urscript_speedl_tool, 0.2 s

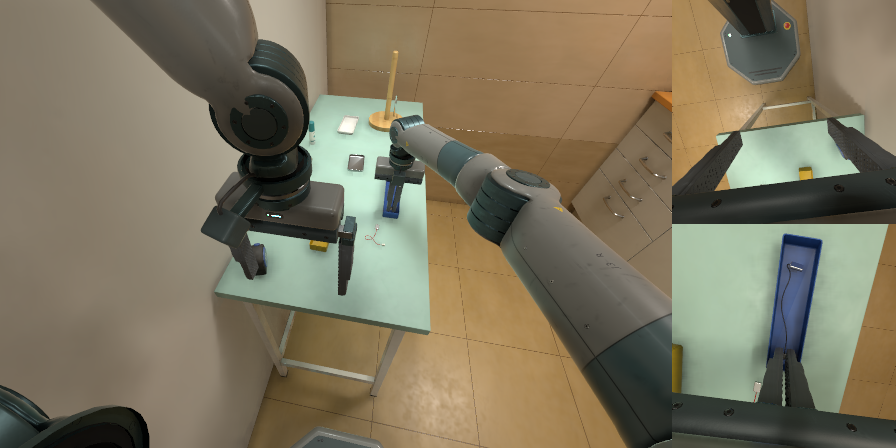R 174 615 641, 0 100 3, 98 1 -19, 5. L -59 358 225, 0 100 0, -98 0 19, 128. Camera 1497, 0 74 68, 100 0 0

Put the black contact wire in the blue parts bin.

speedl(in_tool([-0.005, 0.001, 0.030, 0.01, 0.06, 0.01]), a=5) # right
rq_move(255) # right
speedl(in_tool([0.000, 0.000, 0.000, 0.00, 0.00, 0.00]), a=5) # left
rq_move(0) # left
